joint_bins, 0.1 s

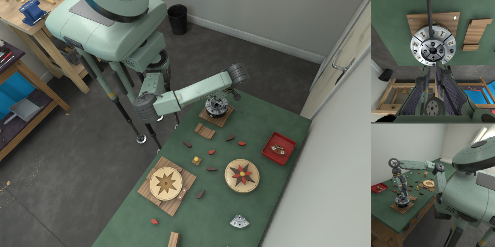R joints 61 115 -75 109 -39 107 59, 548 9 136, -43 4 -90, -5 -100 -3, 12. Torso joints 571. Base. Camera 838 -528 996, -34 35 -87, 84 54 -11

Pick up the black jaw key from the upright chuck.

124 120 135 126 121 135 103 44 128 128 128 128
